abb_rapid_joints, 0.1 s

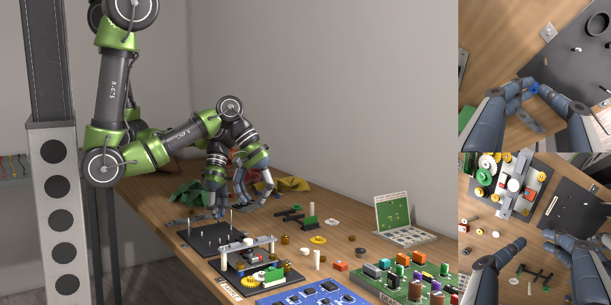R joints -1 -20 133 -30 -86 -134, 365 -269 946, 0 0 -100, -65 76 0, 25, tips 0 -22 145, 12 21 146, -12 21 146. L joints -45 0 100 34 -95 100, 321 -89 850, 6 7 -100, -64 -76 -10, 5, tips 0 13 145, 12 -9 147, -12 -9 147. Torso joints 690. Base. Camera -59 -1327 1330, 31 92 -22, 95 -32 -2
T_ROB_R: MoveAbsJ [-1.4,-19.7,133.4,-30.0,-86.4,-134.2], vmax, fine, tool0;
T_ROB_R: g_MoveTo 25.4;
T_ROB_R: Set_thumb [0.0,-21.9,145.3];
T_ROB_R: Set_index [11.5,20.6,146.3];
T_ROB_R: Set_middle [-11.5,20.6,146.3];
T_ROB_L: MoveAbsJ [-45.0,0.3,99.6,34.4,-95.3,99.8], vmax, fine, tool0;
T_ROB_L: g_MoveTo 5.5;
T_ROB_L: Set_thumb [0.0,13.4,145.0];
T_ROB_L: Set_index [11.5,-8.9,146.8];
T_ROB_L: Set_middle [-11.5,-9.4,146.9];
Set_torso [690.5];
Set_base [0.0,0.0,0.0];

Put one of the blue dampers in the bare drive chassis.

T_ROB_R: g_MoveTo 25.9;
T_ROB_R: Set_thumb [0.0,-22.2,145.3];
T_ROB_R: Set_index [11.5,20.9,146.1];
T_ROB_R: Set_middle [-11.5,20.9,146.1];
T_ROB_L: MoveAbsJ [-45.0,0.3,99.6,34.4,-95.3,99.7], vmax, fine, tool0;
T_ROB_L: g_MoveTo 0.0;
T_ROB_L: Set_thumb [0.0,8.8,143.7];
T_ROB_L: Set_index [11.5,-5.8,145.7];
T_ROB_L: Set_middle [-11.5,-6.0,145.8];
